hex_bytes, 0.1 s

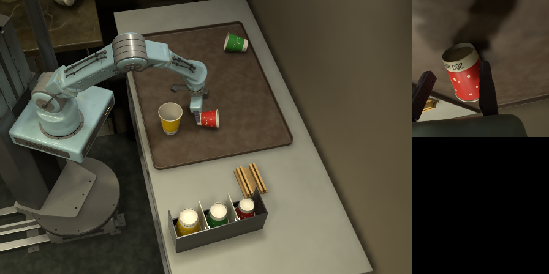R 52 1442 1166, 16 99 -1, 8 0 100, 63. Base. Camera 2335, 4 82 58, 100 -5 0

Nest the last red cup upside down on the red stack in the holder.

8037E687D800800800219800800800
